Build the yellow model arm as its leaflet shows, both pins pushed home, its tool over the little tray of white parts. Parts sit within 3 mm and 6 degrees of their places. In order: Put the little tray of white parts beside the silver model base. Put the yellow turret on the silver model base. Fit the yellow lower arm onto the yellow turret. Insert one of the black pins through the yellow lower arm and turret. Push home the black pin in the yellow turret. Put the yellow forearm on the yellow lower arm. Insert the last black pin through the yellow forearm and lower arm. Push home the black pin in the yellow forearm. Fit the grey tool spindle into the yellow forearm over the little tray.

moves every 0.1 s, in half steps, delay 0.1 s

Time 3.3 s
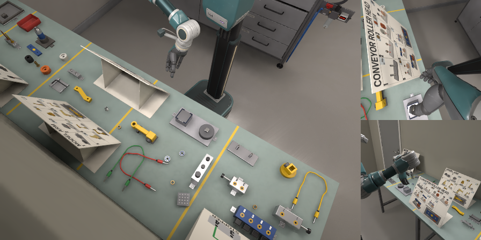C562 R492708415483578440479556580076t515502625i521592626m504592625r488593622l472594607e459633482

R557502475486500460500
R557498475486500462500
R554494477486500462500
R554490477486502462500
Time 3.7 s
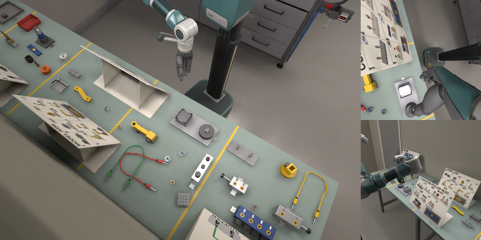C562 R504708409504574433496567574076t515502625i521592626m504592625r488593622l472594607e455640483

R551484477486502462500
R549480477486504462500
R544476478486504462500
R542472478484504462500e485532513
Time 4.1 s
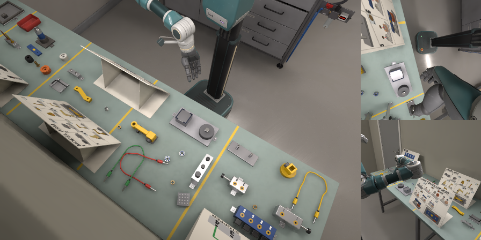C562 R514705404521564426516573567076t515502625i521592626m504592625r488593622l472594607e452647484

R538468478484506462500
R534466477486506462500
R528462477486508462500
R524458476486508462500
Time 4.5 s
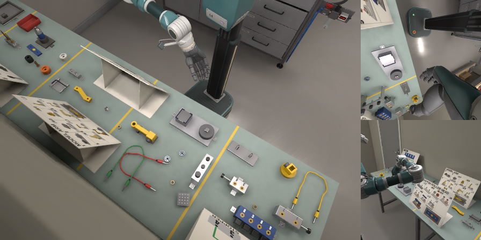C562 R522698400532549419538572558076t515502625i521592626m504592625r488593622l472594607e449654486

R522456478485510464500
R516454477485510464500
R510452479485510464500
R504450478485510464500
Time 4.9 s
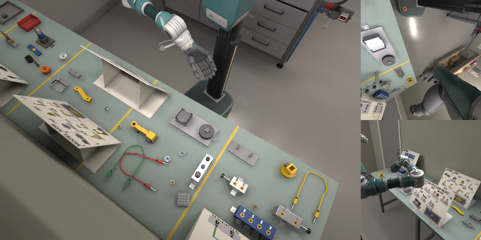C562 R526689394536531412560564548076t515502625i521592626m504592625r488593622l472594607e447661488

R500448480485512464500
R494448481485514464500
R488448483487514465500
R484448482487514465500
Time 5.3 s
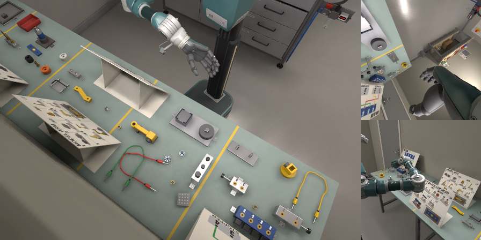C562 R525677390534514407578551536076t515502625i521592626m504592625r488593622l472594607e445668491

R475448484487514465500
R471450485487516465500
R465452487487516465500
R461452488487518465500
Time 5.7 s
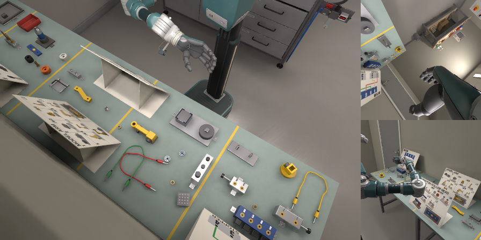C562 R519666386526498403592531524076t515502625i521592626m504592625r488593622l472594607e444675494

R453454489487518465500
R451454491489518465500
R444458493489518467500
R440460494489520467500
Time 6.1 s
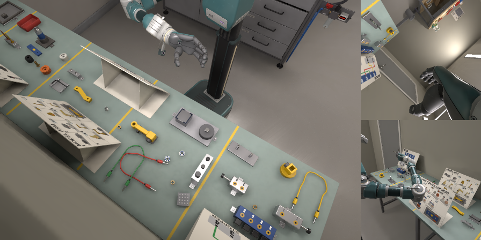C562 R509657384511486402599508510076t515502625i521592626m504592625r488593622l472594607e443682497

R434466498489520467500
R432468501489520467500
R427470503491520467500
R425474505491520467500
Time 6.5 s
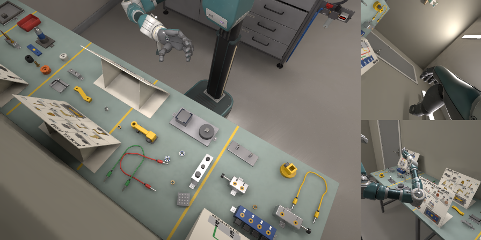C562 R494649383494479402599485497076t515502625i521592626m504592625r488593622l472594607e443688501

R421478508491522467500
R418484512491522467500
R416484516491522467500
R414490518493522467500
